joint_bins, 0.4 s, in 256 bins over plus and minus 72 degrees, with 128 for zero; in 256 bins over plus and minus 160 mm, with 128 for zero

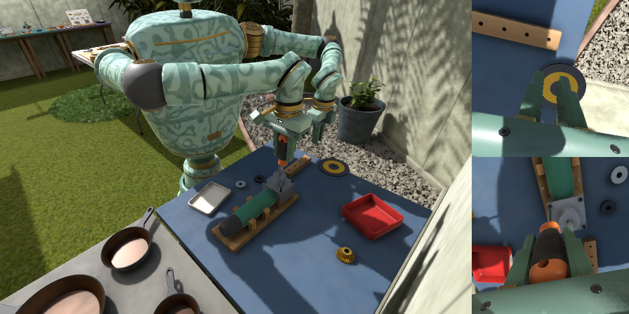R joints 102 7 -95 82 129 -103 11, 476 23 209, 0 1 -100, -99 -11 0, 30. L joints 76 64 -83 121 109 -102 96, 394 281 114, 0 -1 -100, -11 99 -1, 17. Torso joints 347. Base. Camera 839 -375 585, -67 45 -58, 59 81 -5

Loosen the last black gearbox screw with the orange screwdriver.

118 127 142 126 126 109 53 0 128 128 128 128 128 128 128 38 128 128 128 128
